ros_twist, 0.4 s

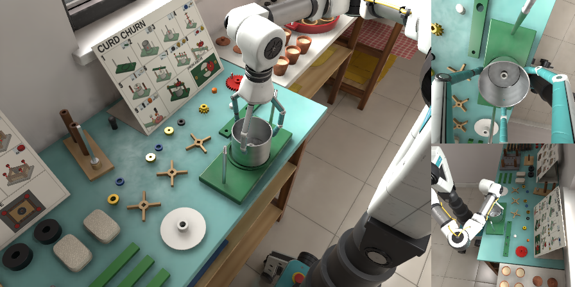R 377 -119 900, -1 0 -100, -96 28 0, 103, tips 0 -56 199, 50 31 199, -50 31 199. Base. Camera 107 412 1556, 38 -52 -76, -81 -59 0

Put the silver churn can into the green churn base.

twist: {linear: {x: -0.001, y: 0.007, z: -0.012}, angular: {x: 0.00, y: 0.00, z: 0.00}}
gripper: {position: 0.088}
thumb: {thumb_x: 0.000, thumb_y: 0.000, thumb_z: 0.000}
index: {index_x: 0.000, index_y: 0.000, index_z: 0.000}
middle: {middle_x: 0.000, middle_y: 0.000, middle_z: 0.000}
cmd_vel: {linear: {x: 0.000, y: 0.000}, angular: {z: 0.000}}
